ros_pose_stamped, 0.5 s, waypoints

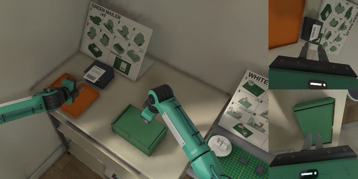R 708 12 945, 4 22 -97, -98 21 0, 12. L 751 390 928, 89 -2 -46, 46 2 89, 30. Base. Camera 150 -196 1896, 56 28 -78, 44 -90 0
right_pose: {position: {x: 0.7078, y: 0.0123, z: 0.9446}, orientation: {x: -0.626, y: 0.772, z: 0.071, w: 0.087}}
right_gripper: {position: 0.0124}
left_pose: {position: {x: 0.7505, y: 0.3895, z: 0.9282}, orientation: {x: 0.603, y: 0.607, z: 0.356, w: 0.376}}
left_gripper: {position: 0.0299}
base: {forward: 0.0000, left: 0.0000, turn_left: 0.000}

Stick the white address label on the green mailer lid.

right_pose: {position: {x: 0.7076, y: 0.0120, z: 0.9447}, orientation: {x: -0.625, y: 0.773, z: 0.071, w: 0.086}}
left_pose: {position: {x: 0.7562, y: 0.4038, z: 0.9269}, orientation: {x: 0.578, y: 0.617, z: 0.393, w: 0.361}}
base: {forward: 0.0001, left: -0.0002, turn_left: 0.000}
